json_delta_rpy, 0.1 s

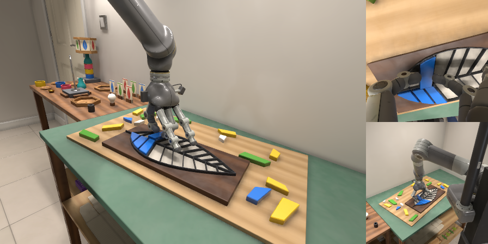R 479 286 46, 1 -5 -100, 39 -92 5, 23, tips 0 -25 159, 30 125 156, 0 21 161, -30 126 156. Base. Camera 356 -275 339, 31 87 -39, 95 -31 6

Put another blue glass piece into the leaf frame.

{"arm": {"position": {"x": -0.1, "y": 0.0, "z": -1.8}, "grip": 0.05}}
